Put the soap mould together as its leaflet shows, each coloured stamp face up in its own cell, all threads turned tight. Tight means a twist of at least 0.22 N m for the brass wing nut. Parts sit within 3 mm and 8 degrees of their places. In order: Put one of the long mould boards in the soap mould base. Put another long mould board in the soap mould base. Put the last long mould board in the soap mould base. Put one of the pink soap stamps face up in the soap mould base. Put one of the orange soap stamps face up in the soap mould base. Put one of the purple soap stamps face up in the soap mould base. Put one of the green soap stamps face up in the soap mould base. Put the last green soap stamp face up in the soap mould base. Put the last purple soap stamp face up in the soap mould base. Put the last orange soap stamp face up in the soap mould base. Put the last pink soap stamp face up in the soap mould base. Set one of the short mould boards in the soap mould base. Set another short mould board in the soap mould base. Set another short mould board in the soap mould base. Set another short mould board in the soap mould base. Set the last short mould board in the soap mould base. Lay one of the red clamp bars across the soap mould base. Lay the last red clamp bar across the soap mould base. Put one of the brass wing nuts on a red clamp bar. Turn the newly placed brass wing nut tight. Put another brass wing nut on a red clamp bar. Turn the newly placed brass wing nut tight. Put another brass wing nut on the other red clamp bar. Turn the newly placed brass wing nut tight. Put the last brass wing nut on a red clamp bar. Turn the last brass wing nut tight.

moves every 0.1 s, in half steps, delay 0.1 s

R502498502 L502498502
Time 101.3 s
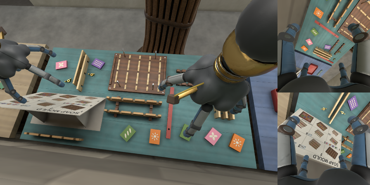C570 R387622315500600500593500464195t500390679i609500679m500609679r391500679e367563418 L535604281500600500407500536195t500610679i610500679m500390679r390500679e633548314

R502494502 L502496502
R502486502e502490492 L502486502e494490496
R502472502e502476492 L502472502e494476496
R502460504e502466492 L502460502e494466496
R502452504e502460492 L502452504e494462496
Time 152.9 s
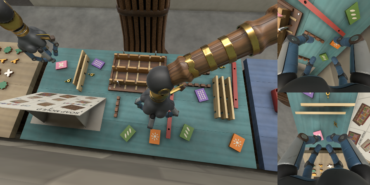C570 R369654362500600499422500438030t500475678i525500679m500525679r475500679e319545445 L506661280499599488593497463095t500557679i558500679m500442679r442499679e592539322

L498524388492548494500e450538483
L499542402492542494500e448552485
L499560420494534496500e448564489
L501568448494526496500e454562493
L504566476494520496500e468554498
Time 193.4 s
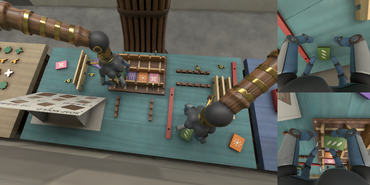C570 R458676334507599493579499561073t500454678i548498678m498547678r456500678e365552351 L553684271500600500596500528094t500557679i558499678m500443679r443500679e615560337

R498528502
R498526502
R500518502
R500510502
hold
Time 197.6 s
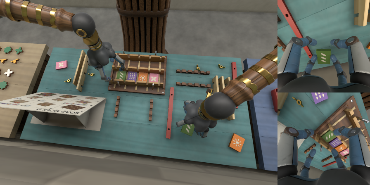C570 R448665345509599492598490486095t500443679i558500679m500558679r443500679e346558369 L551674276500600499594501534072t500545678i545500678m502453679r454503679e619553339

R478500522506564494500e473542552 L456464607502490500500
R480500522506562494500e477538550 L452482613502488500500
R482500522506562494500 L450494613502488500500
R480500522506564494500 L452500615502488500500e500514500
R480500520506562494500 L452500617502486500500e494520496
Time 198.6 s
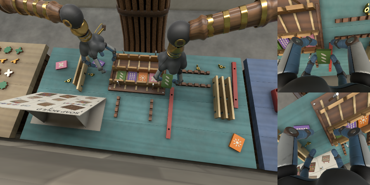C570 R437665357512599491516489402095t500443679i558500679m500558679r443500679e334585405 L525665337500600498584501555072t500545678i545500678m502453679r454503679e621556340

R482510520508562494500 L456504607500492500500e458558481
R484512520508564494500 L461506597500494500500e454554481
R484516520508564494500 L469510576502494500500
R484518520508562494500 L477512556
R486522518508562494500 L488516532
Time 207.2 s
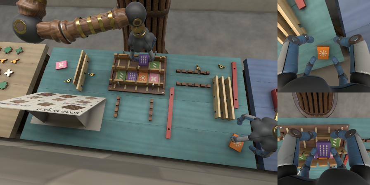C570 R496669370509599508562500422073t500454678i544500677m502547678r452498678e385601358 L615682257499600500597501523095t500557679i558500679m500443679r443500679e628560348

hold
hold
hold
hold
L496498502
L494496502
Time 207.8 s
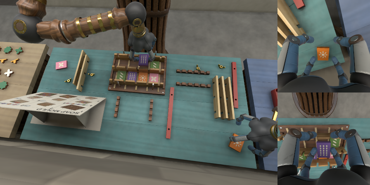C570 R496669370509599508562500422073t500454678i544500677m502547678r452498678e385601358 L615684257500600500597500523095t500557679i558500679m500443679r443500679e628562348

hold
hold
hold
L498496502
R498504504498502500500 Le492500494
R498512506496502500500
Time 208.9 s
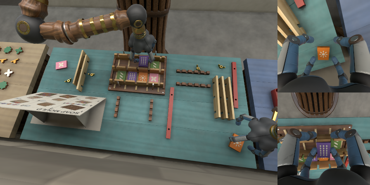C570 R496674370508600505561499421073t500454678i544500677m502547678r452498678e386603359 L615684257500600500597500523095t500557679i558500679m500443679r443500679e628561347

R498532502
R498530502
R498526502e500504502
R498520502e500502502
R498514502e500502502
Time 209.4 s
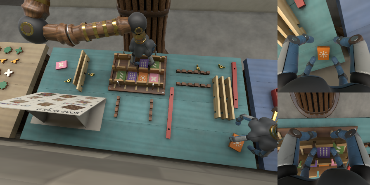C570 R495683370508600505561499421073t500454678i544500677m502547678r452498678e386605361 L615684257500600500597500523095t500557679i558500679m500443679r443500679e628561347

R498508502
R498502502
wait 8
L498504504500502500500
Rt500498501i502500501m498499500r501502500 L496514504
Rt500494501i506500501m498504500r497502500 L496524502
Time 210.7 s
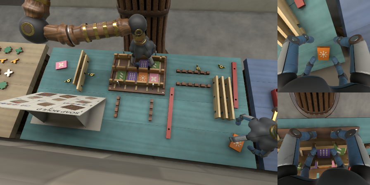C570 R495684370508600505561499421072t500454678i544500677m502546678r453498678e386606361 L615684257500600500597501523095t500557679i558500679m500443679r443500679e628561347

Rt500492501i509500502m498507501r494502501 L498526502
Ri508500501m498507500r493502500 L498522502
Rm499507501r494502501 L498512502
Rm500506501r495501500 L498504502
Rm500506501
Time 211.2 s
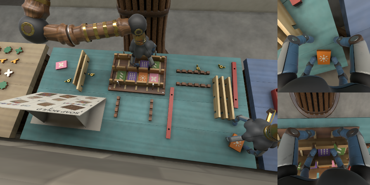C570 R495684370508600505561499421085t500446679i553500679m500551678r447500678e386606361 L614691257499600500598501522095t500557679i558500679m500443679r443500679e625566347

Rm500506501r496501500
Rm501507502
Rr498500501
Rr499500501
R500498502t500496500i503500500m501510501r499499500 Lt500497500i496500500m500503500r502500500
R498486502m501511501 Lt500491500i491500500m500508500r508500500
R496470502502504500500t500497500m502511501 Lt500487500i487500500m500512500r512500500
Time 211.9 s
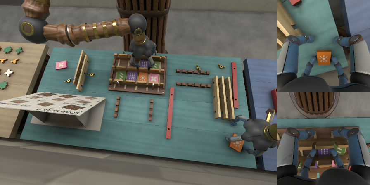C570 R495684370508600505561499421088t500445679i555500679m499553679r443501679e386605361 L614691257499600500598501522094t500557679i557500679m500443679r443500679e625567347

R486448502502508500500m501502500 Lt500487500i487500500m500512500r511500500
R470430502500512502500m500496500 Lt500494500i494500500m500511500r512500500
R440426503500518502500e448468509 L498496504t500495500i494500500m499498500r498499500
R412432503500522502500e418462527 Lt500498499i496500498m498504498r504498498
R388452506502526504500m500498499e399464552 Lt500497498i495500497m498506497r506498497
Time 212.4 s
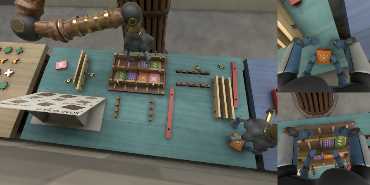C570 R488669370508600504553499415097t500443679i557500679m500560679r442500679e378601362 L614691257499600500598501522069t500542679i543500679m502453680r453502680e625567347

R376472506502530504500e389466574 L498494502i496500498r507498498
R374486506502532504500e389466590 L498484502e494492492
R374496506502534506500e397464600 L498472504
R372500506502536506500e404460609 L498456504500498498500
R372500506502536506500e410456617 L494442508
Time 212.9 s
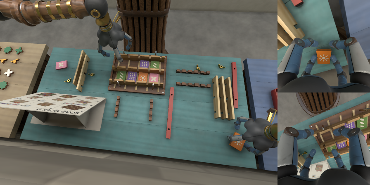C570 R456661371507600503526501403095t500443679i557500679m500557678r442500679e348591385 L614688257500600500597500522065t500539677i538500677m503454678r454503678e626564347

R370500506502536506500e422454623 L482424516500496500500
R370500506502538504500e434450627 L468414528500496500500
R370500508500538504500 L447420547500496500500
R370500506500538506500 L429430561500494500500
R372500504500536504500 L415452573500492500500
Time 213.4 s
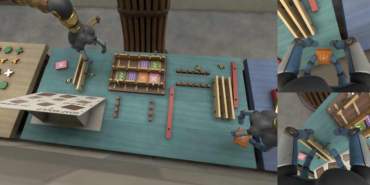C570 R420662372504600502490503401095t500443679i557500679m500557678r442500679e327578422 L607669263501600499597499526065t500539677i538500677m503454678r454503678e634547351

R372502504500534504500 L407472579502492500500e500452500
R374510504500532504500 L403488581502492500500e492460492
R376522504498532504500 L401496583502492500500e492478492
R388542504498528504500 L401500585502492500500e488488488
R406560505498524504500e509510544 L403498583500492498500e484490478
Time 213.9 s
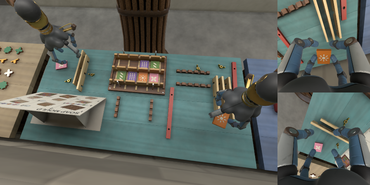C570 R384664373502600501458502409095t500443679i557500679m500557678r442500679e322568453 L582662285503600499594498534065t500539677i538500677m503454678r454503678e635534353

R438570503500518504500e512528520 L403500583500490498500e476498478
R466568503498512502500e514538508 L403500583502490500500e476504470
R488554502498508502500 L405502583502490500500e474514470
R498534500498506502500 L405500583500490500500e465518465
R502516502 L405498583500492500500e459524461
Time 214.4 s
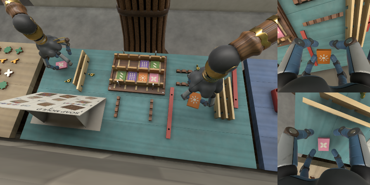C570 R368682373501600501444501417095t500443679i557500679m500557678r442500679e325574461 L555662307505600498590496542065t500539677i538500677m503454678r454503678e629533347

R502504502 L405498583500492498500e451530455
L405500583500490498500e443536451
L405500583500490500500e435540451
L405500583500492500500
L405500583500492498500
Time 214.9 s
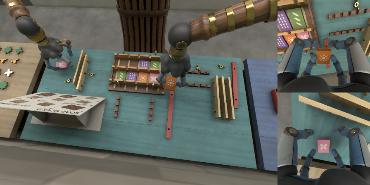C570 R368684373501600500443500418095t500443679i557500679m500557678r442500679e326576461 L528662330506600498586496551065t500539677i538500677m503454678r454503678e615542334

L407500583500492498500
L407500583500492500500e397550456
L405500583500492500500
L405502583500494500500
L411506581500494500500
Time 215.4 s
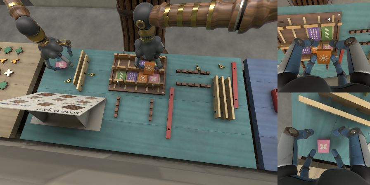C570 R368684373501600500443500418095t500443679i557500679m500557678r442500679e326576461 L501662353508600498581494558065t500539677i538500677m503454678r454503678e587557321

L419512575e386552488
L437518559500498500500e406542495
L455524543500498502500e434538503
L476526522500498502500
L494524508
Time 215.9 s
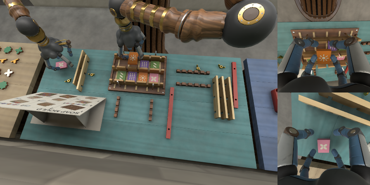C570 R368684373501600500443500418095t500443679i557500679m500557678r442500679e326576461 L480666371509600498579494561065t500539677i538500677m503454678r454503678e559571319

L502514502
hold
hold
hold
hold
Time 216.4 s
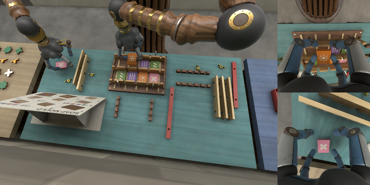C570 R368684373501600500443500418095t500443679i557500679m500557678r442500679e326576461 L479670372509600498579494561065t500539677i538500677m503454678r454503678e558574319

hold
R504498502 L506500502
L508500502
hold
hold
hold
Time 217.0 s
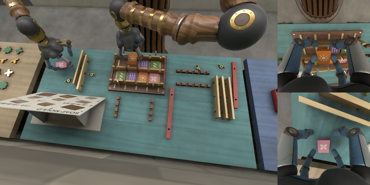C570 R368684373501600500443500418095t500443679i557500679m500557678r442500679e326576461 L480670372509600498579494561065t500539677i538500677m503454678r454503678e558574319

L500506502494498500500
L500514500490496500500
L500516500
L502516502
L502520502
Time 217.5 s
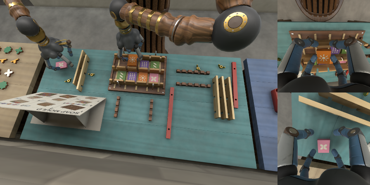C570 R368684373501600500443500418095t500443679i557500679m500557678r442500679e326576461 L479673372509599494578497563065t500539677i538500677m503454678r454503678e556576320

L502526502
L502532502e494512504
L502532502e494510504
R502498502 L502528502
L502524502
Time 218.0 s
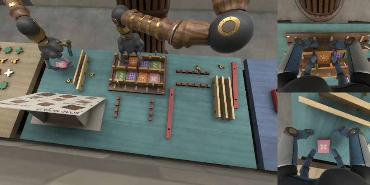C570 R368684373501600500443500418095t500443679i557500679m500557678r442500679e326576461 L479681372509599494578497563065t500539677i538500677m503454678r454503678e555579321

L502518502
L502512500
hold
hold
hold
L502500502
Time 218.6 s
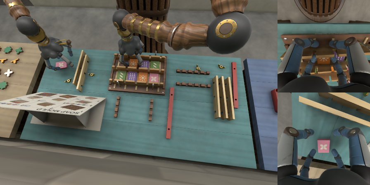C570 R368684373501600500443500418095t500443679i557500679m500557678r442500679e326576461 L479685372509599494578497563065t500539677i537500677m503454678r454503678e556582322

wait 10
R502504502 Li501500500m497505499
R502514502500500502500 Lt500504501i505500501m497502500r502497500
R502522502 Lt500510501i512500502m497496500r496497500
R502526502 Lt500514501i516500502m497492500r493497500
R504520502 Lt500511501i516500502m497491500r493498500
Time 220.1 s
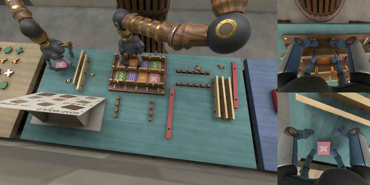C570 R368688373500600500443500418095t500443679i557500679m500557678r442500679e327578460 L479685372509599494578497563074t500546678i540500677m502452678r452502679e556582322

R502512502 Li516500503m498493501r494498501
Li515500503m499497501r496500501
R502500502 Li515500503r499500500
Li515500503m500501500
hold
Li514499503
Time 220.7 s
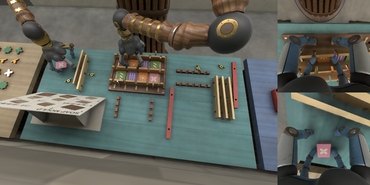C570 R368691373500600500443500418095t500443679i557500679m500557678r442500679e327580460 L479684371509599494578497563089t500554679i552500677m500445679r446500679e556582322

hold
Rt500503500i497500500m500498500r503500500 L502502504t500497500i506499503m500503500r503500500
Rt500508500i492500500m500492500r508500500 L502488504t500492500i495500502m500509500r508500500
Rt500512500i488500500m500489500r512500500 L502472502t500488500i490500501m500513500r512500500
Rt500512500i488500500m500489500r512500500 L502448502t500488500i486500499m500513500r512500500e496472490
Rt500510500i489500500m500489500r511500500 L506432500498498500500t500488500i486500499m500513500r512500500e502462486
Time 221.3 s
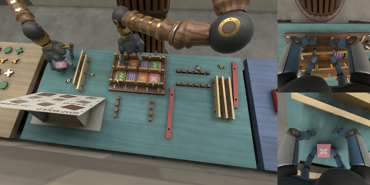C570 R368691373500600500443500418078t500452679i548500679m500550679r450500679e327580460 L479680372509599494578497563070t500544679i548500679m500455679r454500679e556580321

Rt500505500i495500500m499502500r499501500 L522434494498494500500t500488500i487500500m500513500r512500500e522464490
Rt500501499i499500499m498498499r502502499 L544446485498488500500t500488500i488500500m500513500r512500500e552466493
Rt500502499i497500499m498494498r507502498 L576460471496480502500t500488500i488500500m500513500r512500500e592462501
R502496500t500502499i496500498 L601474458496474504500t500495500i488500500m500507500r507500500e624460514
R502486500500498500500r508501498 L613484454496470504500t500496500i494500500m500505499r506500500
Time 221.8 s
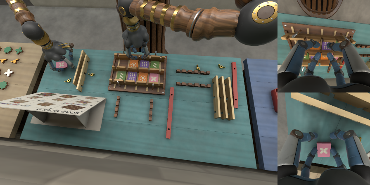C570 R368691373500600500443500418068t500460678i541500678m502548679r454498679e327580460 L491665366508599492570500572033t500526679i530500679m500473680r471500679e569570320

R502474502500496500500i498500499 L617492454494466504500i498500499m500503499r502500499
R504460502500494500500 L615496456494464504500t500495498i496500497m500507497r506500497e645470558
R508450502500490500500 L611498456494462506500t500499500i498500500m500501500r502500500e641464570
R518440502500486500500 L611500456492460506500t500498499i497500499m500503499r503500499e635466582
R534428501500480498500 L611500456492460506500t500498499i495500498m500503498r504500499e629468594
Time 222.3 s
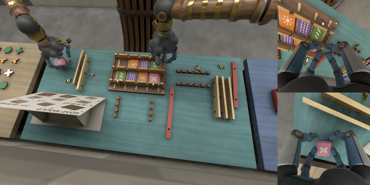C570 R369681373500600500448500414066t500461678i538500677m503546679r456497679e326575460 L523664353505599490541507591024t500522678i524500678m500479678r477500678e611561334

R556428501500472498500 L613498456494458508500t500501501i500500501m500498501r500500501e622464606
R580436503500466498500 L615498454494456508500t500502501i501500501e612464614
R600450503500460498500 L619500454494456508500e598462619
R614468502498456496500 L621500452494454510500e582468623
R622484500498452496500 L621500450494454510500e570468619
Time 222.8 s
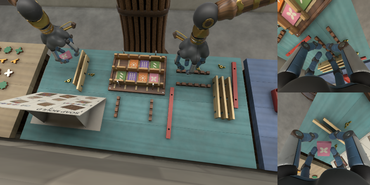C570 R390664373502600499478500402066t500461678i538500677m503546679r456497679e322566451 L555664340502599486499514599027t500523679i523500679m500477679r477500679e643551364

R624492502498450496500 L621498452492456510500e556474615
R624498502498450496500 L621500452494458510500e544480605
R622500502498450496500 L621502450494460510500e531484590
R624498502496452496500 L621506452494464508500e521486572
R622498504496456498500 L617516454496468508500e515496556
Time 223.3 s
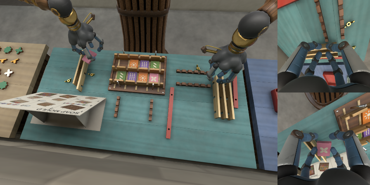C570 R425663373505600498526497403066t500461678i538500677m503546679r456497679e326575419 L589664326499598482458516589027t500523679i523500679m500477679r477500679e658543395

R620500504496458498500 L601526458496472508500e509512538
R616500502498464496500 L578540469496478506500
R604498502498470496500 L550542481498486504500
R586498503498478498500 L522534494498492500500
R560506503498488498500e555524445 L504522500498496498500
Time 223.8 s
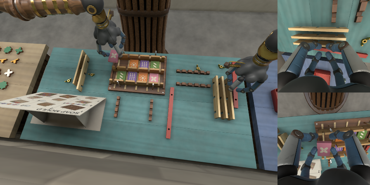C570 R457663373507600498557494418066t500461678i538500677m503546679r456497679e346588385 L611674316497598480439514578027t500523679i523500679m500477679r477500679e660547405

R530520504498494498500
R510528504 L496500504
R500526502
R498520502
L498498502
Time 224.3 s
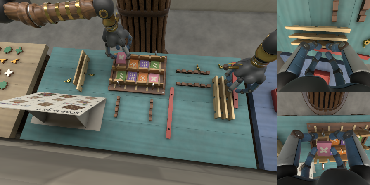C570 R463669374508600498561494421066t500461678i538500677m503546679r456497679e354593378 L611676316498598479439515577027t500523679i523500679m500477679r477500679e660550405

hold
hold
hold
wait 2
R496500502 L494496502
R494500502
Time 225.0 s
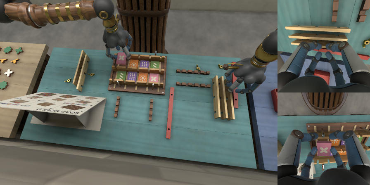C570 R464669374508600498561493421066t500461678i538500677m503546679r456497679e354593378 L611676316498598479439515577027t500523679i523500679m500477679r477500679e660550405

hold
hold
hold
R498506504496496500500
R498514504494492500500
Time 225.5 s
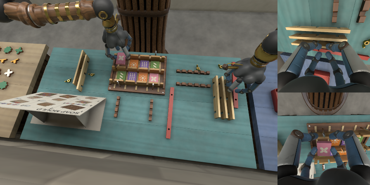C570 R463670374508600497561493421066t500461678i538500677m503546679r456497679e354593379 L611676316498598479439515578027t500523679i523500679m500477679r477500679e660551405

R498516502
R498516502
R498522502
R498528502
R498530502
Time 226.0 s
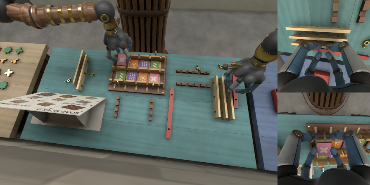C570 R463676374508600496564492423066t500461678i538500677m503546679r456497679e354594379 L611676316498598479439515578027t500523679i523500679m500477679r477500679e660550405

R498532502
R498530502
R498526502
R498518502
R498510502
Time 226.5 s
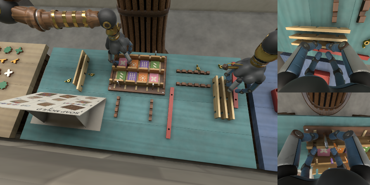C570 R463684374508600496563492423066t500461678i538500677m503546679r456497679e355597381 L611676316498598479439515578027t500523679i523500679m500477679r477500679e660550405

hold
hold
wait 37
L500498502506500504500
Rt500496500i504500501m497498499r501503499 L500498500514500508500
Rt500490501i511500502m497503500r495503500 L500498496522500510500e489480448
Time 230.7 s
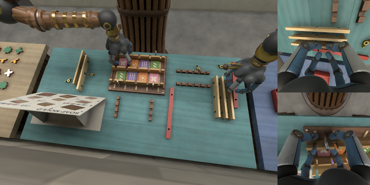C570 R463685374508600496563492423066t500461678i538500677m503546679r456497679e355598381 L611676316497598481438513578027t500524679i523500679m500477679r477500679e660550404

Rt500486501i515500502m497507500r491503500 L500496496526500512500
Rt500487501i513500501m497507500r491503500 L500496496522502510500
Rt500489501m498507500r493502500 L500498498514502506500
Rt500492501r497501500 L498498500508500504500
R500498504t500499500
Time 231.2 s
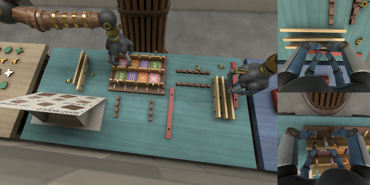C570 R463685374508600496563492423087t500446679i553500679m500552678r446500679e355597381 L611676316488599500439493579027t500524679i523500679m500477679r477500679e658547394

R500486502t500502500r501500500
R498470502m501501501
R498448502m501499500
R498432500e496472480
R498432502
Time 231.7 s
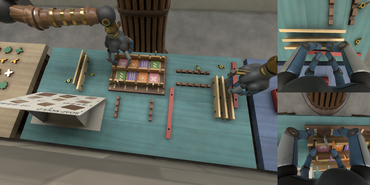C570 R463678374508600496563491423091t500445679i554500679m500556679r446500679e354596381 L611676316487599502439491578027t500524679i523500679m500477679r477500679e657548393

R496440502m500499500
R482458496500506498500
R462474491502514498500
R434484483504528496500 L498496504
R414490477504542494500
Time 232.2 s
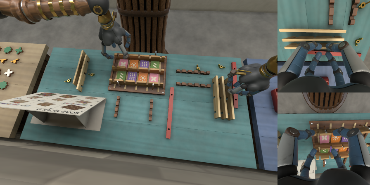C570 R459664372509600496559491420089t500446679i554500679m500554679r446500679e349589382 L611676316487599502439491578027t500524679i523500679m500477679r477500679e657548393

R404494475506552492500
R400496473508558492500
R404498471508562492500e454486617
R410500473508562492500
R412502475510562492500
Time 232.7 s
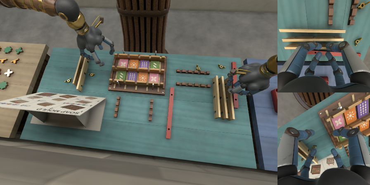C570 R433662365514599496512495401089t500446679i554500679m500554679r446500679e331584414 L611676316487599501439491578027t500524679i523500679m500477679r477500679e658548394

R412502475510562492500
R410504475512560492500
R408508473512560492500
R406518473512560494500e503510554
R408530475512556494500e505510542
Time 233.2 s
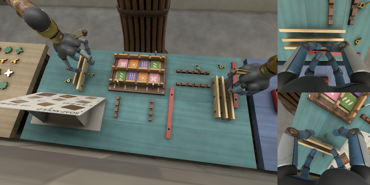C570 R409663357521598497454507412089t500446679i554500679m500554679r446500679e328585439 L611676316487599502439491578027t500524679i523500679m500477679r477500679e658548393

R426542479510544494500e510520530
R450548487508532496500
R472540494504520500500
R490528498500510502500
R498514502
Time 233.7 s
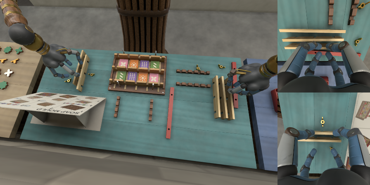C570 R391674352525597498425518437089t500446679i554500679m500554679r446500679e330590447 L611676316487599502439491578027t500524679i523500679m500477679r477500679e658548393

R500504502500500500500
hold
R500498502
hold
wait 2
L500500502
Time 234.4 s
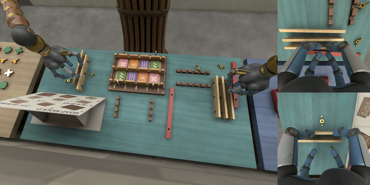C570 R391676352525597497424518438089t500446679i554500679m500554679r446500679e331591448 L611676316487599502439491578027t500524679i523500679m500477679r477500679e657548393

hold
L500498502
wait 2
L500508502
L500516502e496508488
L500526502500500498500
